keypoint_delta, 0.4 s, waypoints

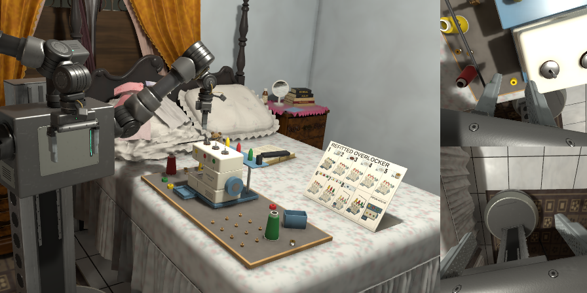R -379 410 1137, 0 100 0, -69 0 -72, 110. L -40 524 1943, 0 100 -1, 11 -1 -99, 34. Base. Camera 1529, 2 30 95, 100 -7 0

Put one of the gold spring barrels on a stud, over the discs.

R500500500 L439529609518501505485501497 B500500500
